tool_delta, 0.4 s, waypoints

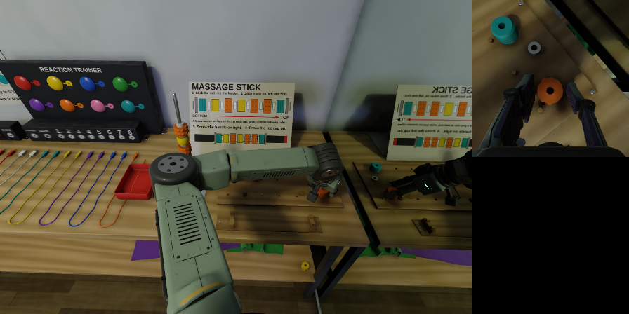R 299 590 499, 31 87 37, 77 0 -64, 49. Base. Head 11 42. Camera 623, 0 67 75, 100 0 0

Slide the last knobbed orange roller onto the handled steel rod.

R498500503500500500500 B500500500 E500500
